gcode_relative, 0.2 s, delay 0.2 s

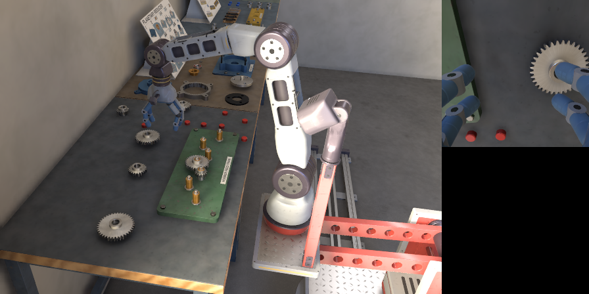R 781 -95 91, -1 1 -100, 100 -6 -1, 79, tips 19 -48 147, 18 48 147, -18 48 147, -18 -48 147. Base. Camera 403 1109 826, 12 -82 -55, -99 -17 3

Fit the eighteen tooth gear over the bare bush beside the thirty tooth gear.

G91 G1 X34.9 Y-31.3 Z0.1 A-0.1 B-0.1 C-3.1 S79.2
